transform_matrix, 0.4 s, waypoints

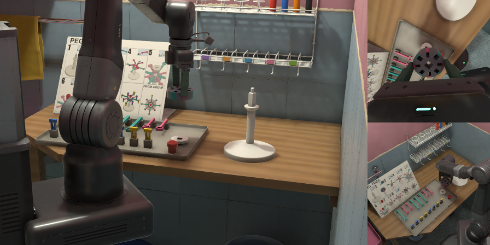R 416 245 188, 0 1 -100, -16 -99 -1, 79. Base. Camera -300 -1207 609, 43 85 -31, 90 -45 1
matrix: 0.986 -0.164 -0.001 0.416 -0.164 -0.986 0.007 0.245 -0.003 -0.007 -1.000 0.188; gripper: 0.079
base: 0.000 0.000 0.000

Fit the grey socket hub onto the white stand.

matrix: 0.896 -0.445 0.002 0.528 -0.445 -0.896 0.000 0.147 0.002 -0.001 -1.000 0.252; gripper: 0.068
